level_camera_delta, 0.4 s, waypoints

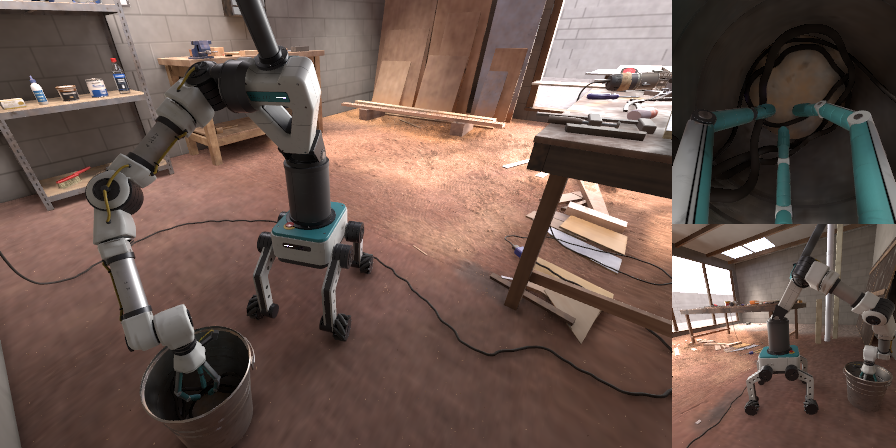R -416 891 529, 0 100 0, 37 0 -93, 25, tips 0 -19 200, 16 9 199, -17 9 200. Base. Camera 1009, -1 52 85, 100 3 0

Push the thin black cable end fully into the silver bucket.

R512465489500500500499t500501500i500501500m500500500 B500500500
